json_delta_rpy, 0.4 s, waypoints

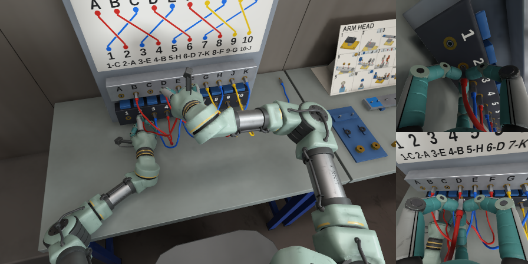R 617 0 1133, 87 14 -47, -18 -81 -56, 9, tips 0 -15 131, 10 5 131, -11 4 131. L 712 125 918, 100 -4 -6, 7 9 99, 10, tips 0 15 130, 11 -3 130, -12 -3 130. Base. Camera 94 76 1698, 55 -16 -82, -23 -97 3

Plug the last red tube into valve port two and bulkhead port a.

{"right": {"position": {"x": 0.7, "y": 0.2, "z": 0.3}, "rotation": {"roll": -0.1, "pitch": 0.5, "yaw": -0.3}, "grip": 0.00, "thumb": {"thumb_x": 0.0, "thumb_y": 6.6, "thumb_z": -4.1}, "index": {"index_x": -8.2, "index_y": -6.5, "index_z": -7.0}, "middle": {"middle_x": 8.2, "middle_y": -6.5, "middle_z": -7.0}}, "left": {"position": {"x": 17.3, "y": -0.3, "z": -1.1}, "rotation": {"roll": -0.1, "pitch": 0.2, "yaw": -0.5}, "grip": 0.00, "thumb": {"thumb_x": 0.0, "thumb_y": -11.0, "thumb_z": -6.7}, "index": {"index_x": -12.0, "index_y": 6.0, "index_z": -9.1}, "middle": {"middle_x": 13.1, "middle_y": 9.0, "middle_z": -10.1}}, "base": {"forward": -0.2, "left": 0.0, "turn_left": 0.0}}
